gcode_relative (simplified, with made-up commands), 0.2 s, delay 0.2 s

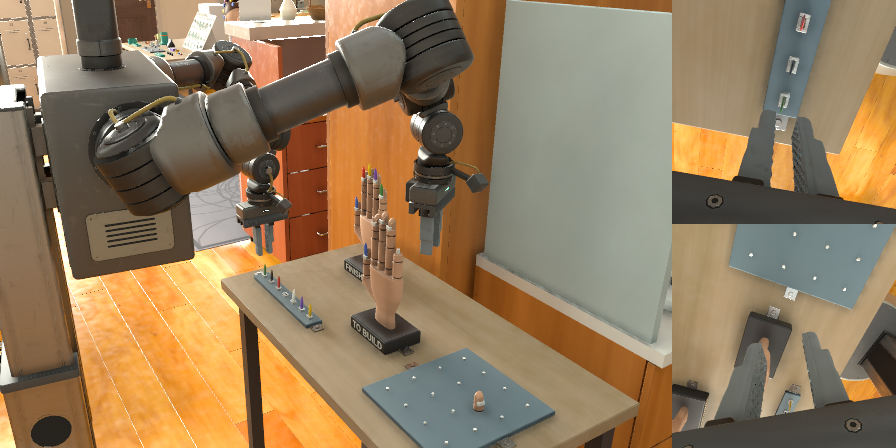R 546 -178 263, 0 0 -100, -77 -64 0, 30. L 377 289 87, 0 0 -100, -99 -13 0, 15. Base. Camera -26 -1089 749, 36 85 -39, 92 -40 -1

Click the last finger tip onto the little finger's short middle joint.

T1 G91 G1 X4.5 Y-32.1 Z-35.2 A0.1 B0.1 C9.7 S30.0
